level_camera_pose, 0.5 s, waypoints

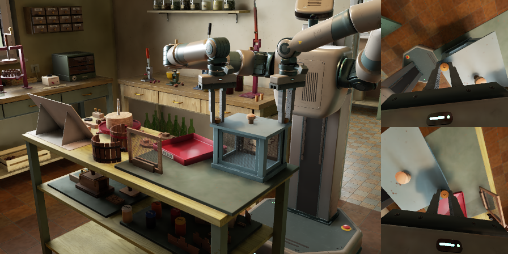R 94 404 1344, 0 100 0, -97 0 -26, 24. L 342 405 1339, 0 100 0, -87 0 -49, 26. Base. Camera 611, 0 31 95, 100 1 0
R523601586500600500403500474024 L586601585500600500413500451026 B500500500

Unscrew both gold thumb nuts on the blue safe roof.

R524601586500600500403500476036 L585601585500600500412500453036
